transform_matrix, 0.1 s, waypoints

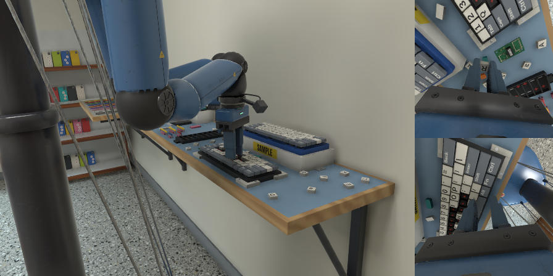R 346 -53 66, 0 1 -100, -88 -48 0, 27. L 454 185 66, 0 0 -100, -70 71 0, 18. Base. Camera -61 -722 319, 43 87 -26, 89 -45 -6
right matrix: 0.480 -0.877 -0.001 0.346 -0.877 -0.480 0.008 -0.053 -0.007 -0.003 -1.000 0.066; gripper: 0.027
left matrix: -0.715 -0.699 0.003 0.454 -0.699 0.715 0.004 0.185 -0.006 0.001 -1.000 0.066; gripper: 0.018
base: 0.000 0.000 0.000

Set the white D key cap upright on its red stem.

right matrix: 0.745 -0.667 0.003 0.344 -0.667 -0.745 -0.002 -0.132 0.003 0.000 -1.000 0.065
left matrix: -0.913 -0.408 -0.008 0.424 -0.408 0.913 0.002 0.131 0.006 0.005 -1.000 0.065; gripper: 0.015
base: 0.000 0.000 0.001
